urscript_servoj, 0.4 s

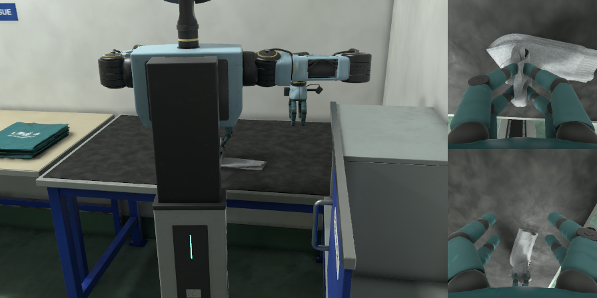R joints 102 92 -110 125 -95 84 33, 362 -372 996, 1 1 -100, -100 0 -1, 70, tips 19 -43 131, 19 43 131, -19 43 131, -19 -43 131. L joints 88 -1 -112 88 -91 68 -7, 374 -76 898, -1 1 -100, -10 -99 -1, 1, tips 19 6 131, 19 -11 132, -19 -12 132, -19 7 131. Torso joints 768. Base. Camera -1339 -157 1562, 93 4 -38, 3 -100 -2
servoj([1.7883, 1.6077, -1.9138, 2.1742, -1.6500, 1.4619, 0.5729]) # right
rq_move(96) # right
set_thumb([0.019, -0.043, 0.131]) # right
set_index([0.019, 0.043, 0.131]) # right
set_middle([-0.019, 0.043, 0.131]) # right
set_ring([-0.019, -0.043, 0.131]) # right
servoj([1.5379, -0.0216, -1.9634, 1.5285, -1.5809, 1.1864, -0.1145]) # left
rq_move(253) # left
set_thumb([0.019, 0.006, 0.131]) # left
set_index([0.019, -0.011, 0.132]) # left
set_middle([-0.019, -0.012, 0.132]) # left
set_ring([-0.019, 0.007, 0.131]) # left
set_torso([0.768])
set_base([0.000, 0.000, 0.0000])

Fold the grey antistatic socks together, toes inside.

set_ring([-0.019, -0.044, 0.131]) # right
servoj([1.3969, -0.2114, -2.0129, 1.2770, -1.6254, 1.1290, -0.2808]) # left
rq_move(255) # left
set_thumb([0.019, -0.008, 0.124]) # left
set_index([0.019, 0.011, 0.120]) # left
set_middle([-0.019, 0.010, 0.120]) # left
set_ring([-0.019, -0.013, 0.120]) # left
set_base([0.000, 0.000, 0.0001])
